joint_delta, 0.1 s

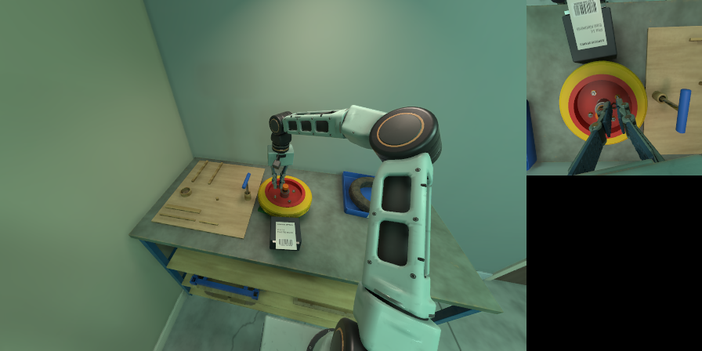R joints 14 51 58 82 -45 71 -145, 563 194 1062, 0 -1 -100, -23 97 -1, 12. Torso joints 449. Base. Camera 3 152 1593, 74 14 -65, 19 -98 0

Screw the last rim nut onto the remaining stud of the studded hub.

R498526515494471495382488 B500500500
